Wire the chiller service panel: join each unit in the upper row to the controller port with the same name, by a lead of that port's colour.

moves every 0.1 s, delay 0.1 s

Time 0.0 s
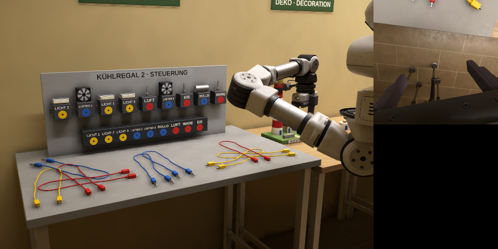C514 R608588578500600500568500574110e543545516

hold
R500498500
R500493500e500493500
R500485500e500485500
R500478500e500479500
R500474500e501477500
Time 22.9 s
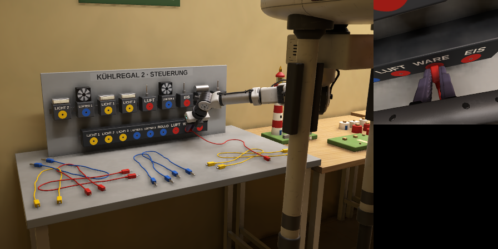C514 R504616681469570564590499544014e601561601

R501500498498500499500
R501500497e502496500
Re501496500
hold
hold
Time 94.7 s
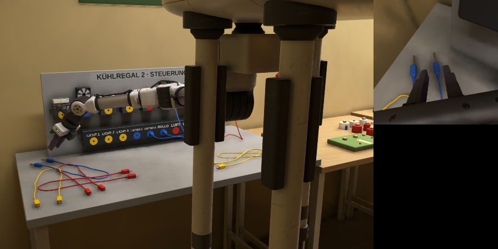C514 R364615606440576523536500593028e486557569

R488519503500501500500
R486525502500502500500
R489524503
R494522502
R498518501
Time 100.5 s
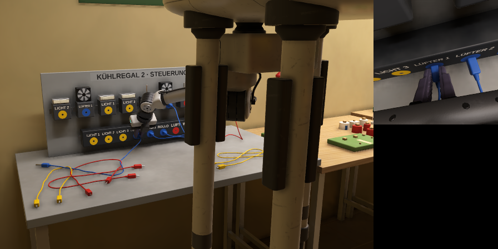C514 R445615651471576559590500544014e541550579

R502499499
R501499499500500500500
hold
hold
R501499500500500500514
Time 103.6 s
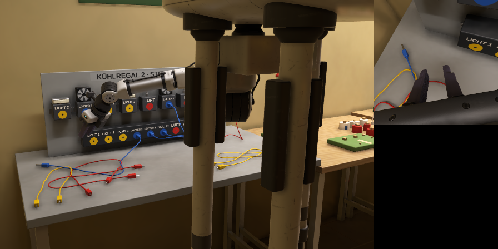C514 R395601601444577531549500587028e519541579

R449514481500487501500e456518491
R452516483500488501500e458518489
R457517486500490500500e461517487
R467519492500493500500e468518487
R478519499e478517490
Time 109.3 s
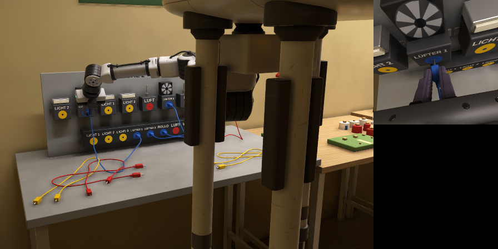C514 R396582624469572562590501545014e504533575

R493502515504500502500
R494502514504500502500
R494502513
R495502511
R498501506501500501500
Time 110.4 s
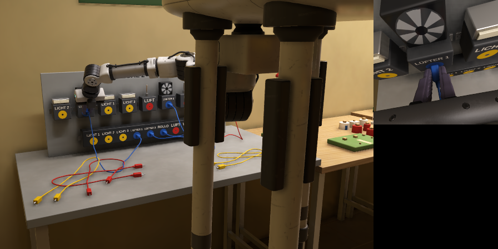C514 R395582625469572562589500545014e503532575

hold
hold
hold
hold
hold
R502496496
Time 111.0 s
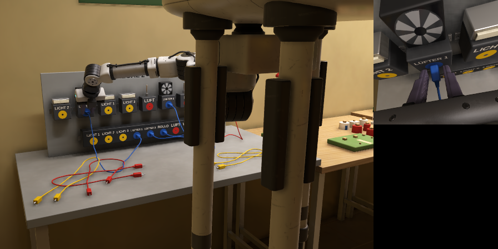C514 R396582625469572562589500545028e503532575

R506487489
R510480481499500500500e512483500
R513479474e514479499
R516483466498500499500
R520489458497498498500
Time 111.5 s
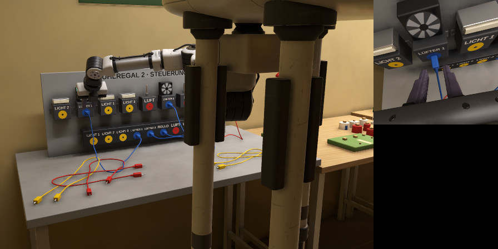C514 R401573614469573561589501545028e510525575

R518496454496492497500e522488501
R510502453497484497500e523493502
R502508455498477498500e522502504
R496512461498473500500e520509505
R492513468498472500500e517512505
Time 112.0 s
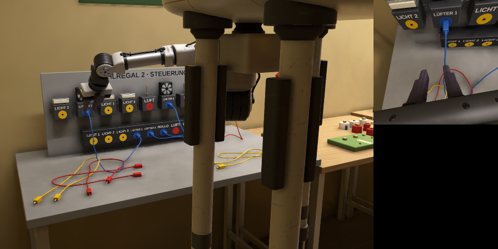C514 R405575591455576546572500570028e521523576

R490513471499472500500e512515505
R490514471500472500500e510517505
R490514471500472501500e507516504
R490513472499472501500
R490513472499472500500
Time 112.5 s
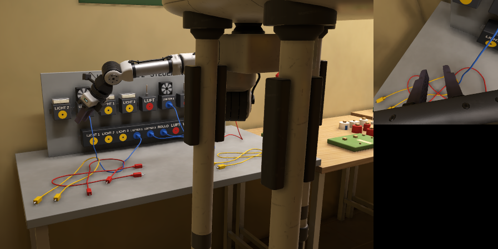C514 R401582577439576522533500594028e525529578

R491513472500472500500
R491513472500472501500e496522503
R490513472500472501500e491523502
R491513472500472500500e486526501
R491513472500472500500
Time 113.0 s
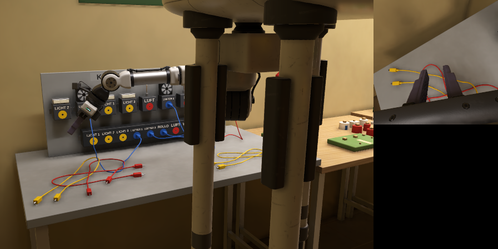C514 R396589563436576489483500599028e523540580

R491513472500472501500
R491514472500472501500e475526496
R491513473500472500500e472522494
R491513473500472500500e468520492
R492514472500472501500e468516491
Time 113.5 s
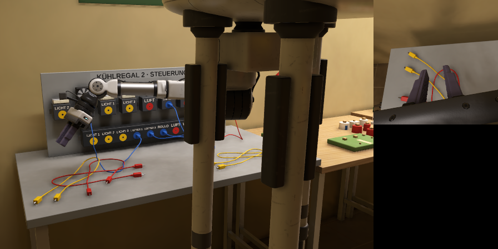C514 R390597546453577457433500574028e508557577

R492514472500472501500
R491514473500472501500
R491515472500473500500
R491516472501473500500
R492518472500475500500e462503479
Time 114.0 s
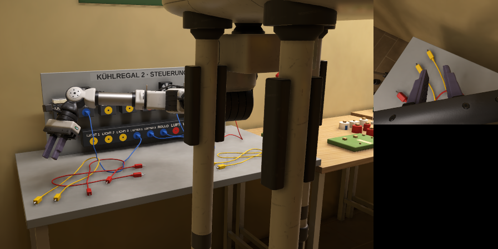C514 R386604533476576440407500537028e493563571

R493520473500478501500e465504479
R495520477500485501500
R497519482500493500500
R499514489
R499507496
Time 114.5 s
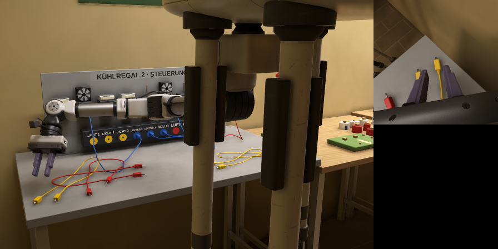C514 R383614521494576436400500509028e478566562

hold
hold
hold
R500509492
R499519485500501500500
R499525482
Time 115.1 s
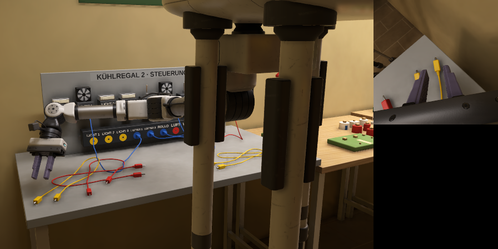C514 R383617518494576436401500510028e477570560

R499525486e498510495
R499524491
R499519497
R500512500500501500500
hold
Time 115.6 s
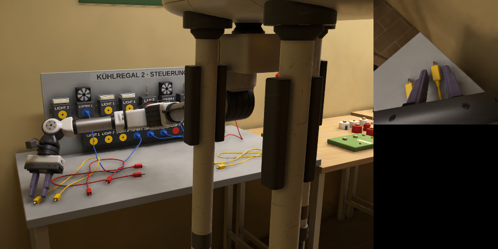C514 R382628513493576436401500511028e476574558

hold
R500500500500500500472
R500500500
hold
hold
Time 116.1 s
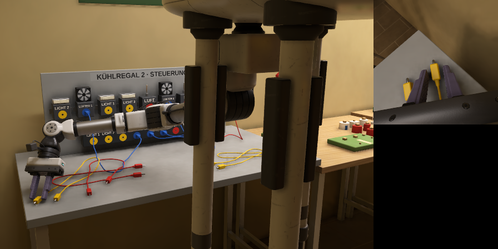C514 R383630513493576436401500511020e476575558

hold
hold
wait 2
R500487501
R497474504501502500500
R489471515501509500500e503482508
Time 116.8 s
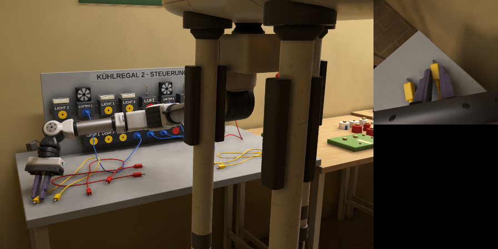C514 R382626514492576436401500512014e477573559

R479477527500517500500e503485507
R471486539499524500500e503491505
R467493543499528500500e502496503
R471497545500529500500e507494506
R478496543500529500500
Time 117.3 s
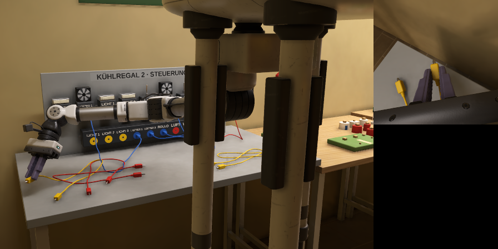C514 R370617531470576443412501547014e478567562

R490494541500529500500
R502492538500529500500
R514490535500530501500e540485525
R523489532500530500500e544477525
R532487530500529500500e547470523
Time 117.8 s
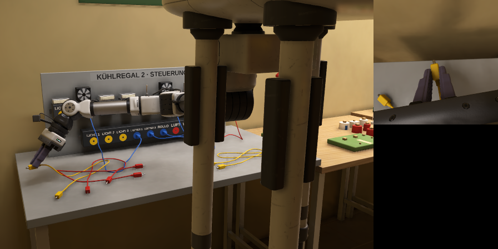C514 R368614550446576464444500583014e490564570

R539486529500529499500
R545485527499528499500
R548485525499528499500
R549485524500528500500
R549484524500529500500e544478503
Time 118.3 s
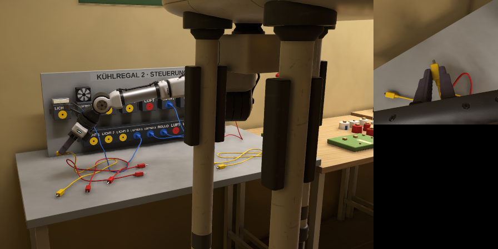C514 R392605566434575499498500600014e521544580

R548483524500529500500e538484500
R547482525500530500500e534487498
R544484524500530500500e528490497
R540484526500529499500
R532494533500529499500
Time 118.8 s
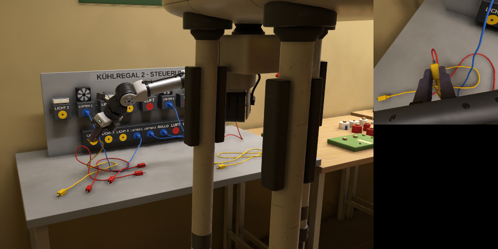C514 R417596579442574533549500587014e539537579

R523505543500528500500
R513516550500524500500e495510502
R505522551500520500500e490513503
R501525550500516499500e485515502
R498526548500514499500e483516502
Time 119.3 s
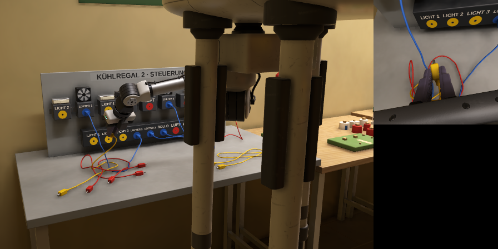C514 R425600600459575553580500561014e538541580

R495522544500511500500
R493517538501508500500
R490516534501505500500e482510501
R486513531
R487510527
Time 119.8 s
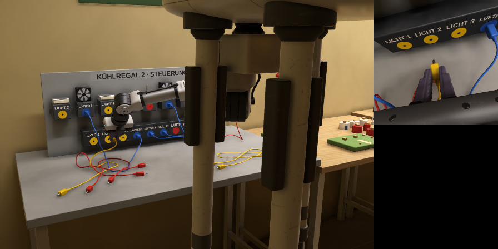C514 R422612624470574560590500544014e526549580

R490508520
R494503511
R497501504
hold
hold
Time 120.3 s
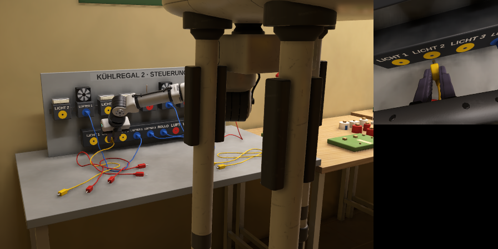C514 R419614631470574560590500545014e523552580

R497501504
R495501509
R493501511
R494501511501500501500e493501499
R494502512503500502500e494500499
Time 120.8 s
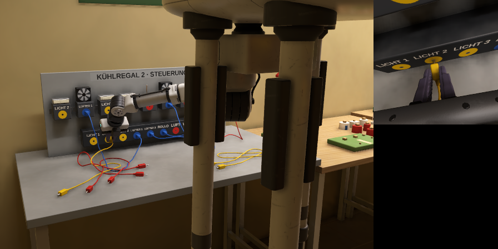C514 R417615634470575560590500545014e520553580

R494503513504500502500
R495503511
R496502510
R498501506501500501500
R501500501499500500500
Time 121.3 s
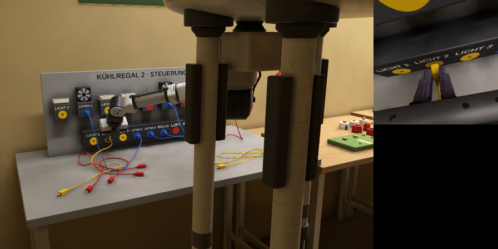C514 R416615635470574561590500544014e519552579

R501499501
hold
hold
R499500504502500501500
R497501507503500501500
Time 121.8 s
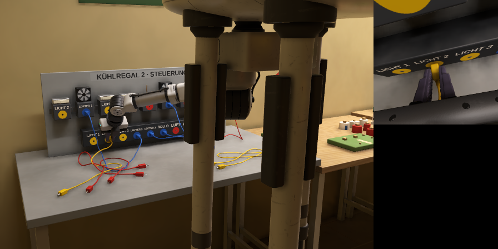C514 R416615635470574560589500545014e520552580

R496502510503500501500
R495503512504500502500
R495503513505499503500
R495503513505499503500
R495503513502501501500
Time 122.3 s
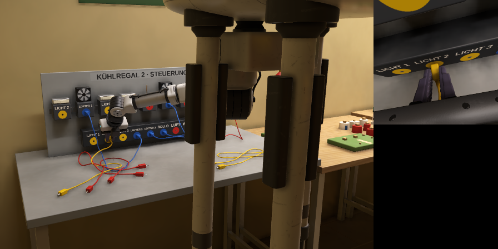C514 R416615636469573562589500545014e520554579

R495502513500502500500
R495502512501501501500
R496502511503500502500
R498501506502499501500e502497500
R501500501500500500500
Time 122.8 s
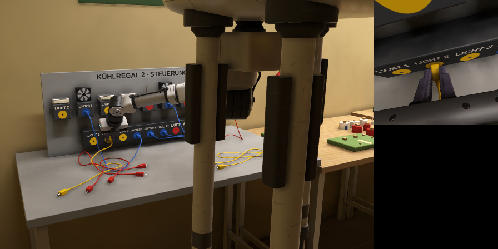C514 R416615636471574561590500544014e519553579

R501499500
R501499500500500500500
hold
hold
R501499500500500500514
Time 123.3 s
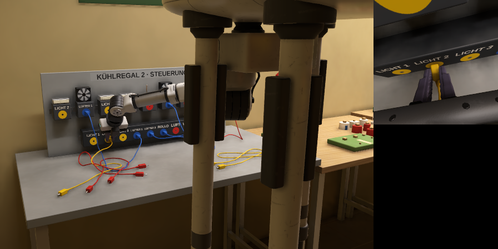C514 R416615636470574560590500545014e519552580

hold
hold
hold
hold
hold
R502495495
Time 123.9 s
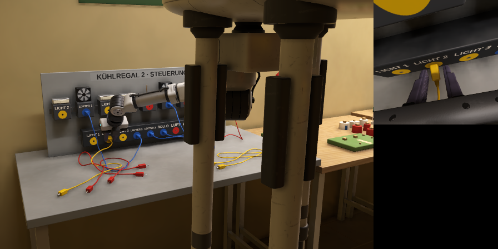C514 R416614636470574560590500545028e520552580

R506486488
R510476481
R512469476
R514466472499500500500e518474500
R517462468498500499500e519471499
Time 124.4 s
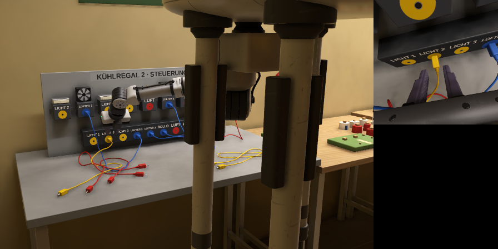C514 R421604627470574560590500545028e526547580

R515464468498496498500e521473497
R508470473498488499500e521481497
R498484485498480499500e520494498
R487499500498474500500e513505500
R484512505499471500500e508514501
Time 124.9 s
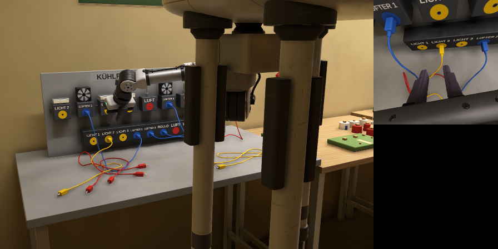C514 R423591615458577548575500566028e538537579

R487513501500470501500e511513500
R492511494500470501500
R497509488500470501500
R500509483500470501500
R503508480500470501500
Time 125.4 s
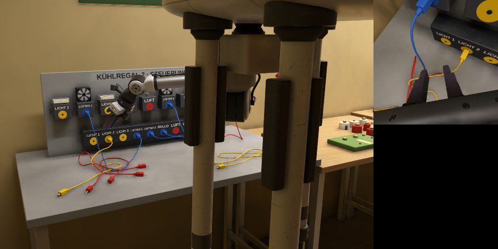C514 R419596612440577523535500594028e542544579

R504507477500470500500e506521499
R506506476501470500500e503520499
R507506474501470501500e503523498
R508507472500470501500e500523498
R509506472500470500500e495518499
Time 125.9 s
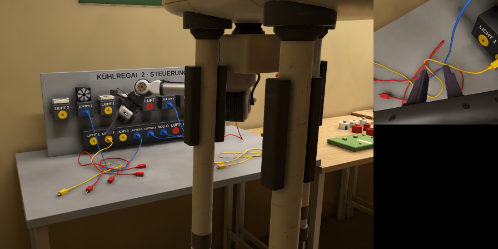C514 R423601598437576485477500597028e546558578

R510506470500470500500e491514500
R511506470500470500500e490512500
R511505470500470500500e488510500
R511506471500471500500e485507501
R511506470500471501500e485506501
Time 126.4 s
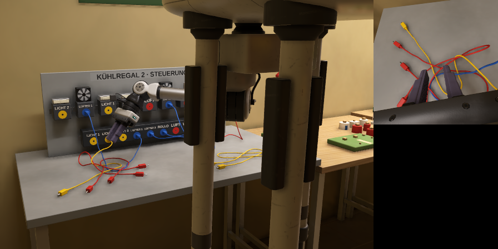C514 R428603584452577457434500575028e542563578

R511507470500470501500e483505501
R511508469500470500500e480504501
R510510469500472500500e482504500
R508513470500476500500e483504500
R505517474500482500500
